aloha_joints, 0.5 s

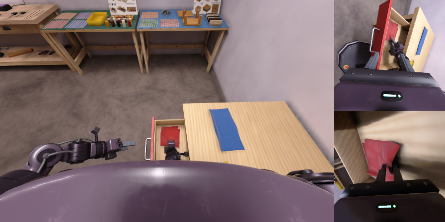R joints -8 14 -63 82 44 -36 116, 344 -26 688, 62 2 -79, -79 -3 -62, 20. L joints -50 37 27 137 -67 -10 105, 267 193 929, 29 -60 -74, 16 -73 66, 60. Torso joints 802. Base. Head 0 58. Camera 121 2 1499, 53 0 -85, 0 -100 0
[-0.871, 0.642, 0.470, 2.385, -1.174, -0.173, 1.841, 0.54, -0.137, 0.249, -1.107, 1.434, 0.766, -0.634, 2.028, 0.18, 0.802, 0.000, 0.000, 0.000, 0.000, 1.014]

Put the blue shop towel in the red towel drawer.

[-0.871, 0.642, 0.470, 2.385, -1.174, -0.173, 1.841, 0.54, -0.186, 0.302, -1.143, 1.598, 0.875, -0.693, 1.927, 0.36, 0.802, 0.000, 0.000, 0.000, 0.000, 1.014]
